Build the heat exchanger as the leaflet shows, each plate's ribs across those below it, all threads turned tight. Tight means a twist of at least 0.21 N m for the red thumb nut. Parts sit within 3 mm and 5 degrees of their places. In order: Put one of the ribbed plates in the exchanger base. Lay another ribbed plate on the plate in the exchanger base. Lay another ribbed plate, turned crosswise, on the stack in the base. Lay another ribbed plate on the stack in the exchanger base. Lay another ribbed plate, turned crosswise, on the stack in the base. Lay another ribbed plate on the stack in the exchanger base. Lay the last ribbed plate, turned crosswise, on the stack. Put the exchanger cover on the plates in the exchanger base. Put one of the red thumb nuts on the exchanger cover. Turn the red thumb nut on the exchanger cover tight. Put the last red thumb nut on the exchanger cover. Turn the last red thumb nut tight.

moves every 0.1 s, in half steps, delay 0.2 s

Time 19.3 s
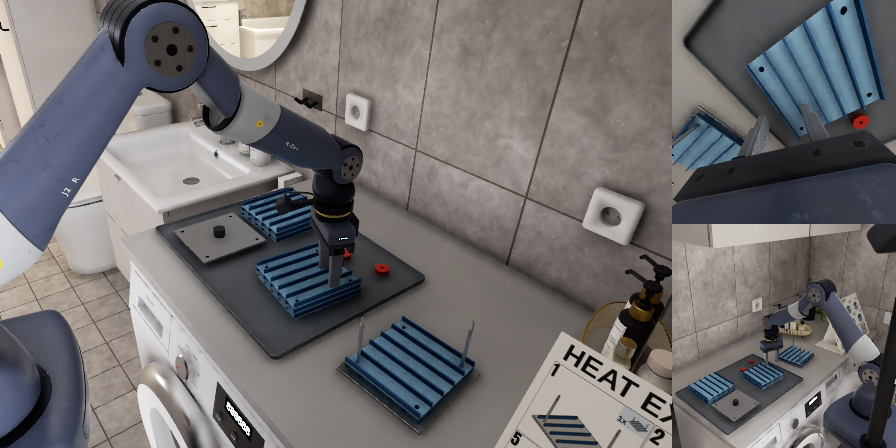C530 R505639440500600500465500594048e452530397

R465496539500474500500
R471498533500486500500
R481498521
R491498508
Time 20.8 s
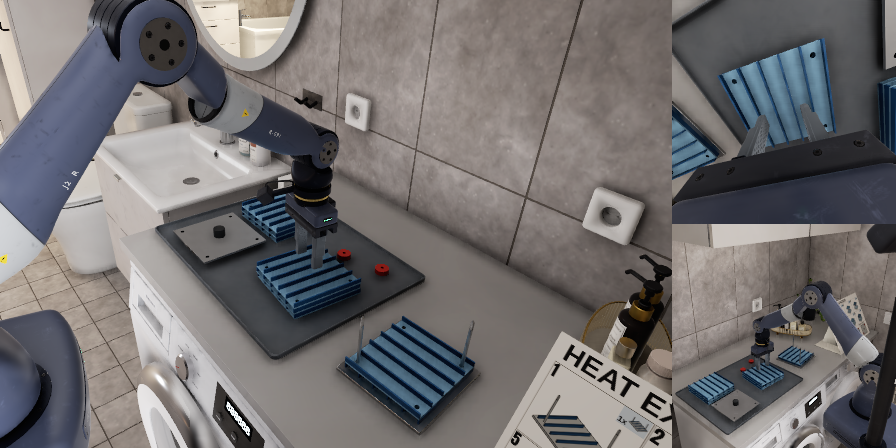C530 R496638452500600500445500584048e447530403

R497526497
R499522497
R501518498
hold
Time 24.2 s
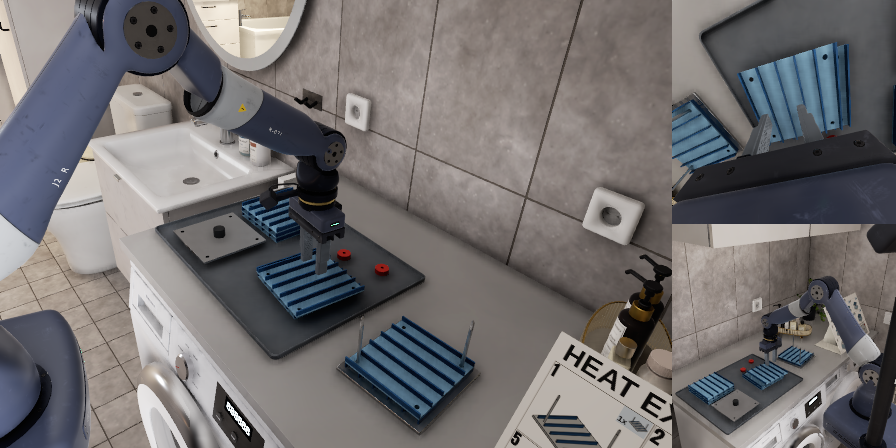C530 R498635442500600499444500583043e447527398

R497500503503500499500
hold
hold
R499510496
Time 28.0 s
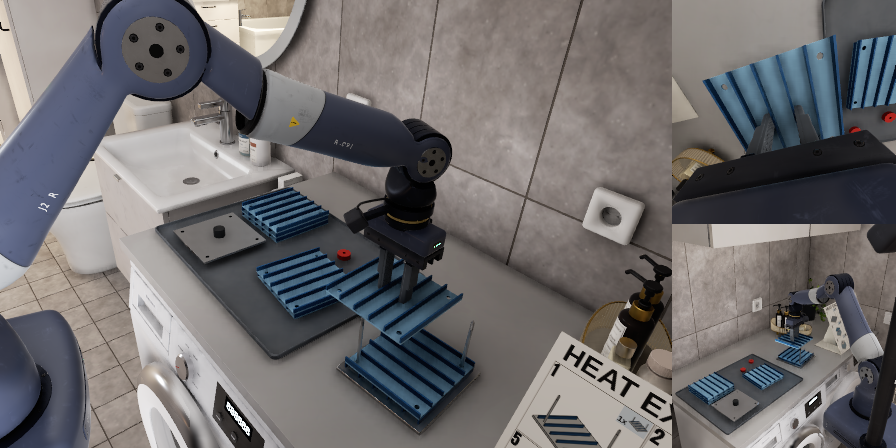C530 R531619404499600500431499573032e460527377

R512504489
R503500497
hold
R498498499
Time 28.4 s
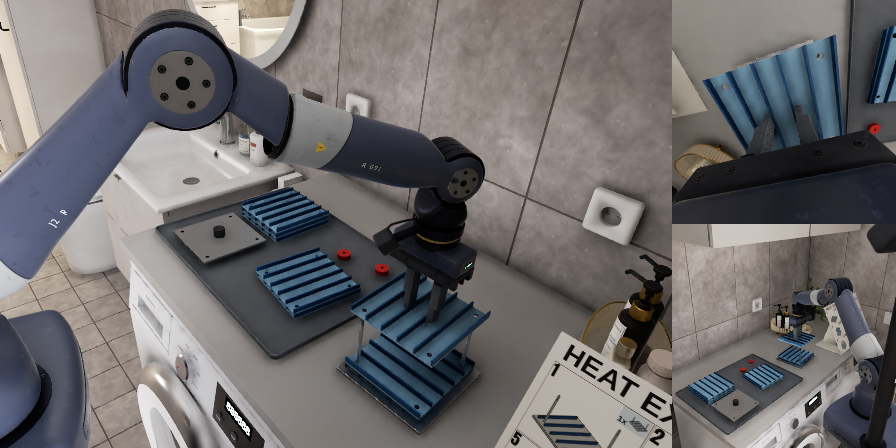C530 R540622397500600500430499572032e465532374

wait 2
R497498501
hold
R496498501
hold
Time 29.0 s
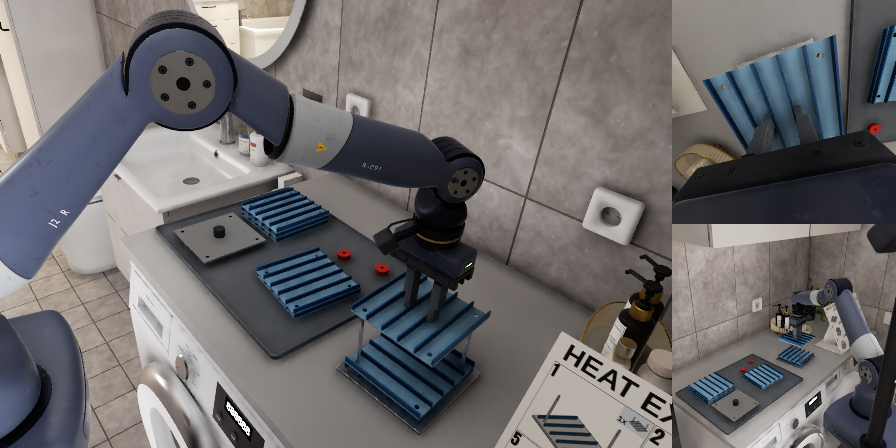C530 R540622397500600500430500572032e465532375

hold
hold
R498504499
R498510499
R498514499
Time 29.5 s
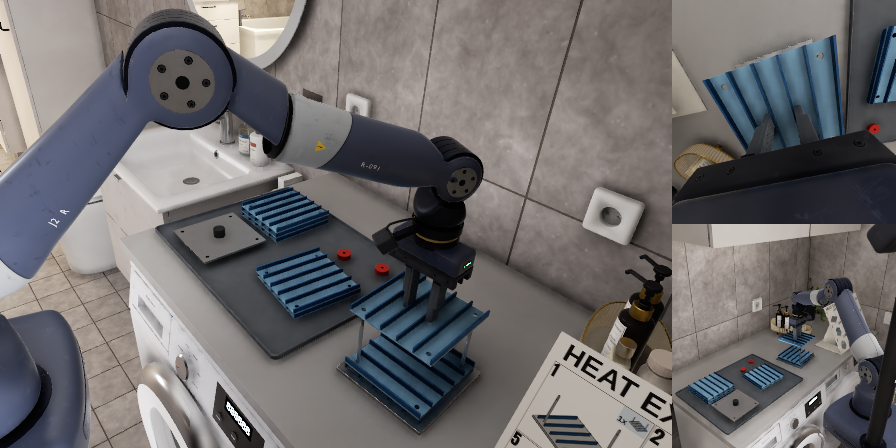C530 R540622397500600500430500572032e465532375

R498514499
R499518497
R499520497
R498524499
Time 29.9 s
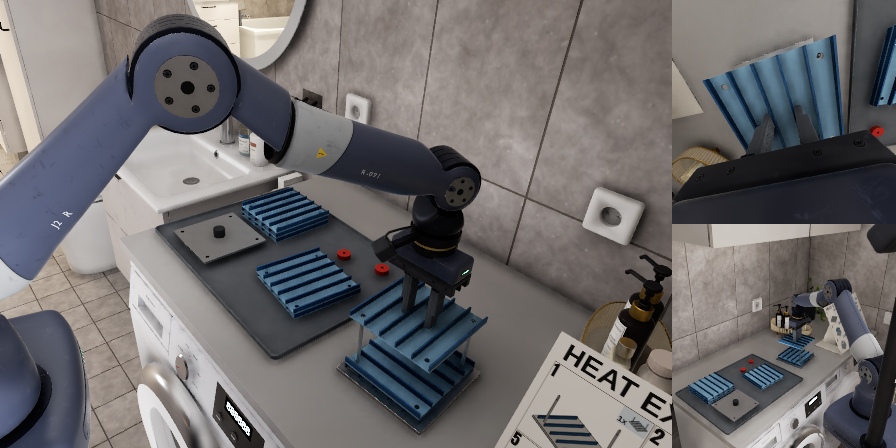C530 R540626397500600500430500572032e466533375

R498522499
R498512499
hold
hold
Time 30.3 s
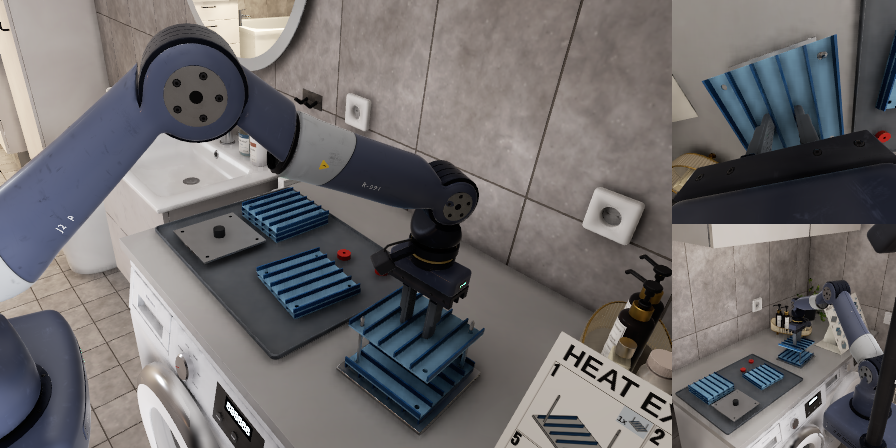C530 R540631397499600500430499572032e468535375

R498498499
R498500499
R498510499
R498524499
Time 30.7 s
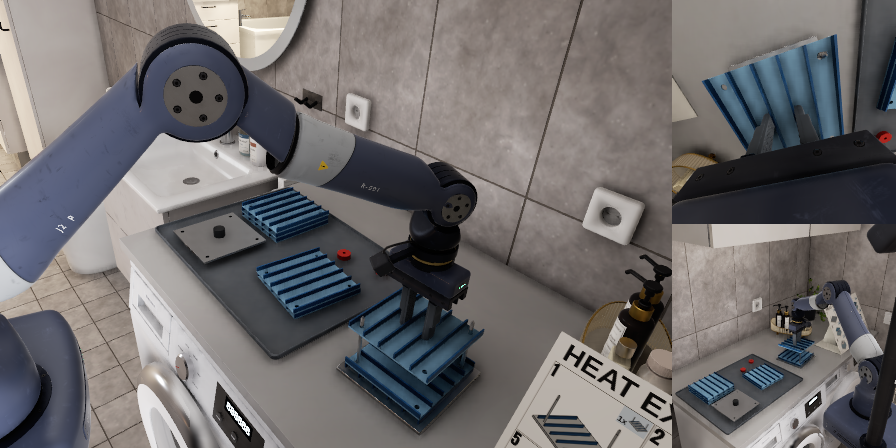C530 R540631397500600500430500572032e468535375

R499538497
R499548497
R498548499
R498540499
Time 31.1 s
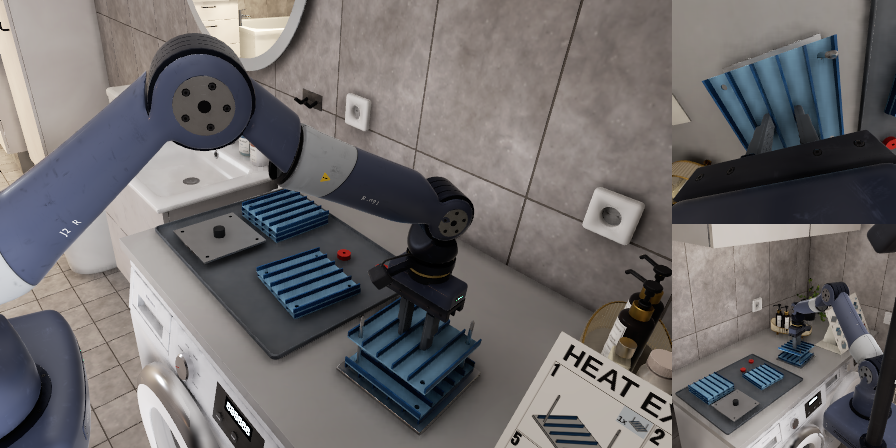C530 R540638397500600500430500572032e469537376

R498526499
R498514499
hold
R498502499
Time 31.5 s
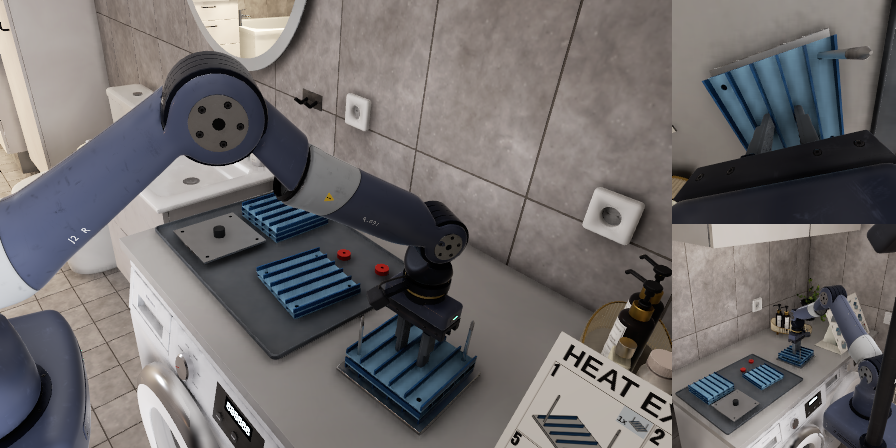C530 R540645397500600500430500572032e472541377

R498502499499500502500
hold
R498500499499500502516
hold
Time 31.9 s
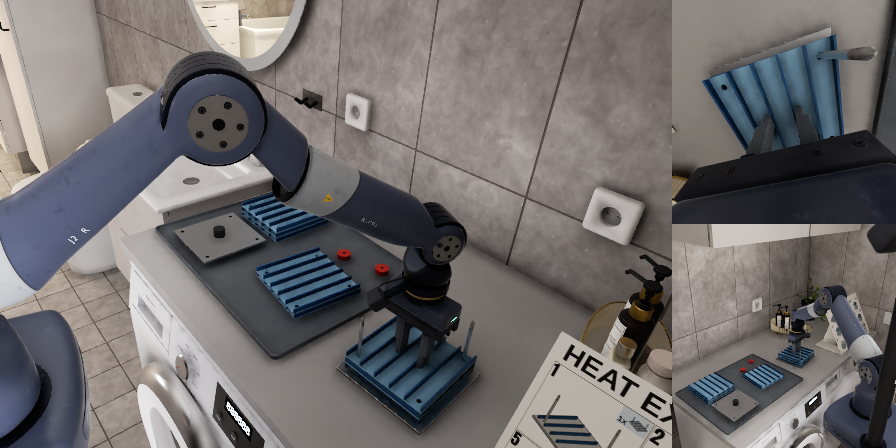C530 R540646397501600500430500572032e472542377

hold
hold
R497494497
R497480497
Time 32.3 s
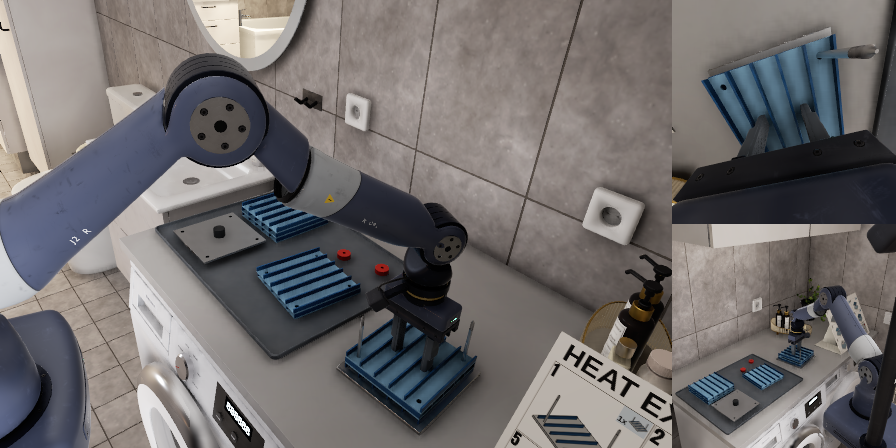C530 R540646397500600500430500572048e472542377

R495466503
R483464520
R467470538500502500500
R450480560500504500500
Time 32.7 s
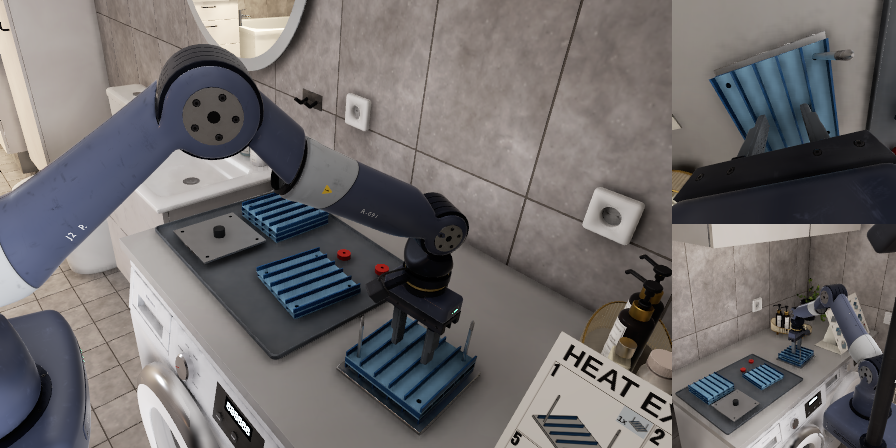C530 R539642398500600500430500572048e471540377

R436492577500508500500
R430500583500510500500
R430502583500510500500
R431504581500510500500
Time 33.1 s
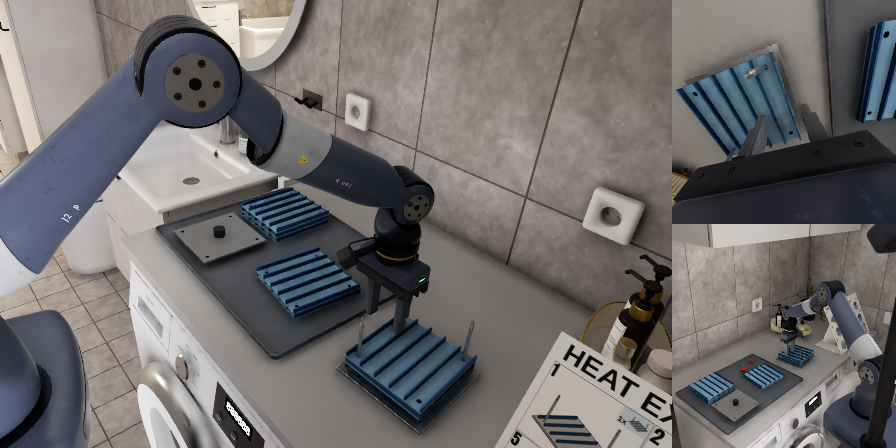C530 R528639413500600500433500575048e464534383

R430504585502510501500
R432504584502510501500
R431504581500510500500
R434504578500508500500
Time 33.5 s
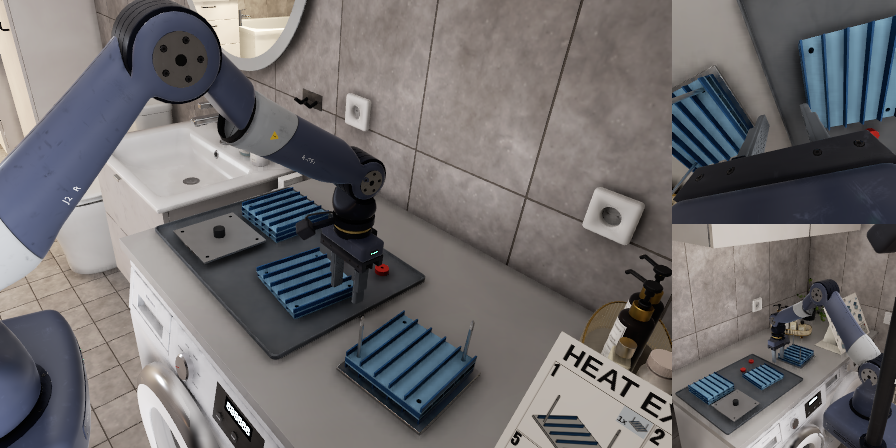C530 R513640431500600500439500580048e457531392

R440502571500506500500
R454502555502504501500
R468500534502502501500
R485500516
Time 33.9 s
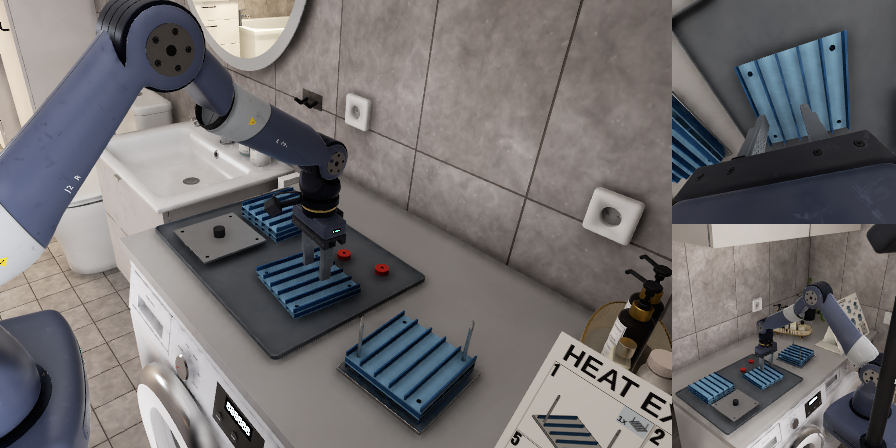C530 R499641448500600499444501583048e450531402

hold
hold
hold
hold
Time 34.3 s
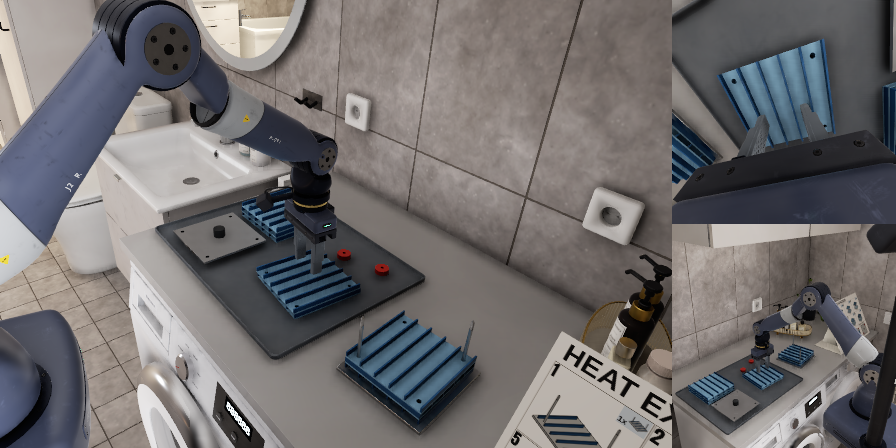C530 R496641452500600500445500583048e448532404

hold
R499498496
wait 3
R501510498
R499522497
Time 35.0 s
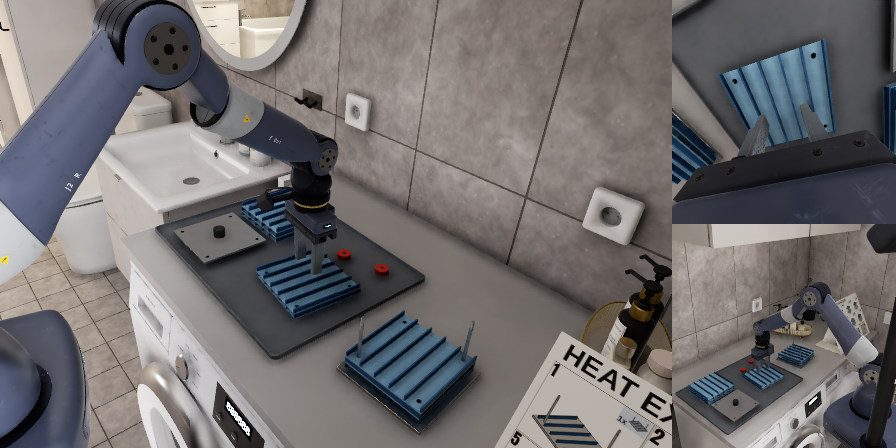C530 R496641451500600500444500583048e448532404

R499528497
R499526497
R499522497
R499516497
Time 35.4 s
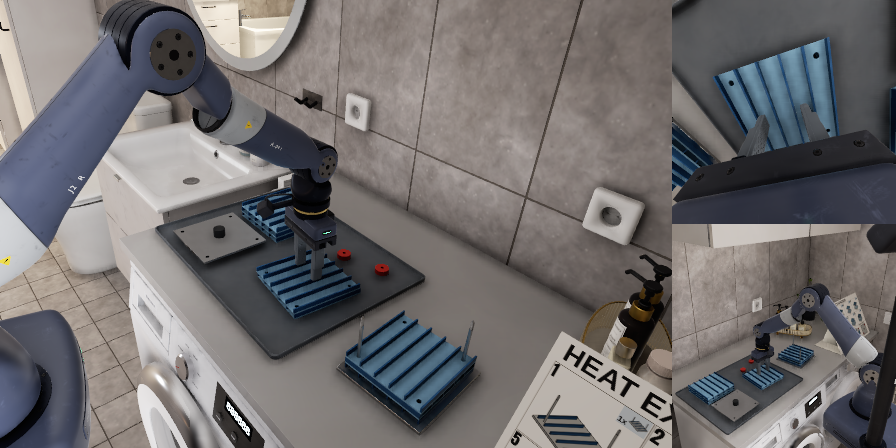C530 R496645451500600500445500583048e449534405

R499508497
hold
hold
R499498497500500500460
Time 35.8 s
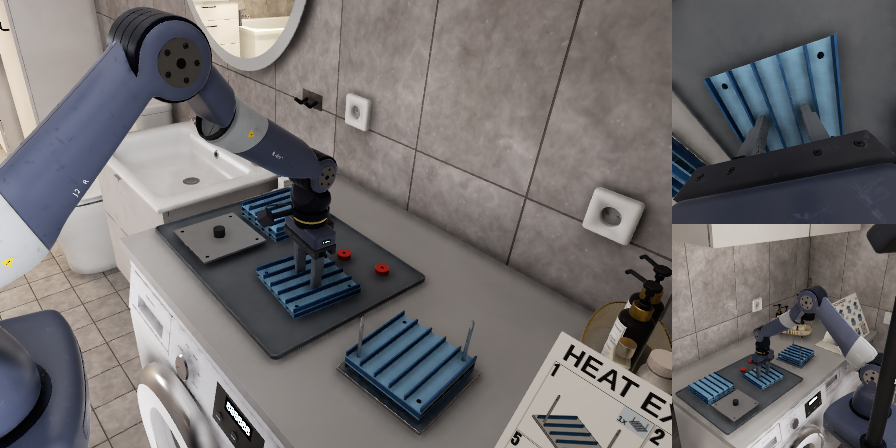C530 R496649451500600500445500583048e451536406

R499498497500500500460
R499498497500500500460
R499498497500500500465
hold
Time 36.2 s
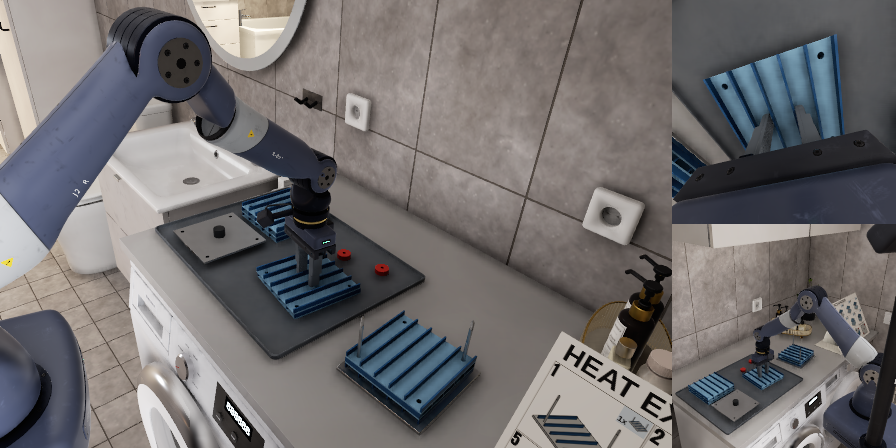C530 R496649451500600500445500583032e451536406

hold
R501496498
R501480498
R501458498501502498500
R502432492501508498500
R507418485500518500500
